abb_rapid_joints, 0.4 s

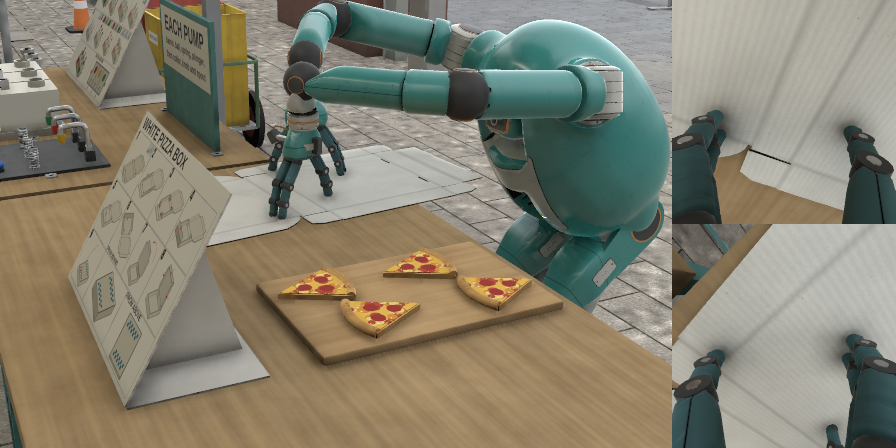R joints 130 59 -91 92 -76 81 93, 562 -122 17, 0 1 -100, -83 55 0, 126, tips 0 -75 145, 12 75 146, -12 74 147. L joints 126 38 -81 56 -82 90 -108, 652 67 16, 1 -1 -100, -90 -44 -1, 126, tips 0 76 145, 12 -74 146, -12 -74 147. Torso joints 303. Base. Camera 1320 1635 647, -40 -84 -37, -90 43 0
T_ROB_R: MoveAbsJ [130.4,58.7,-91.1,92.1,-75.5,81.2,93.1], vmax, fine, tool0;
T_ROB_R: g_MoveTo 126.1;
T_ROB_R: Set_thumb [0.0,-75.4,145.2];
T_ROB_R: Set_index [11.5,75.3,146.3];
T_ROB_R: Set_middle [-11.5,74.3,147.0];
T_ROB_L: MoveAbsJ [125.8,38.0,-81.1,56.4,-82.2,89.9,-107.9], vmax, fine, tool0;
T_ROB_L: g_MoveTo 126.1;
T_ROB_L: Set_thumb [0.0,76.4,145.0];
T_ROB_L: Set_index [11.5,-73.6,146.4];
T_ROB_L: Set_middle [-11.5,-73.9,146.6];
Set_torso [303.5];
Set_base [0.0,0.0,0.0];

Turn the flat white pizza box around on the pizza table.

T_ROB_R: MoveAbsJ [130.9,53.6,-91.4,88.4,-75.6,81.0,101.5], vmax, fine, tool0;
T_ROB_R: Set_thumb [0.0,-73.8,146.0];
T_ROB_R: Set_index [11.5,74.3,146.4];
T_ROB_R: Set_middle [-11.5,73.3,147.6];
T_ROB_L: MoveAbsJ [125.6,33.3,-81.2,42.5,-82.6,91.0,-124.0], vmax, fine, tool0;
T_ROB_L: g_MoveTo 117.6;
T_ROB_L: Set_thumb [0.0,72.5,146.8];
T_ROB_L: Set_index [11.5,-72.7,147.1];
T_ROB_L: Set_middle [-11.5,-72.8,147.5];
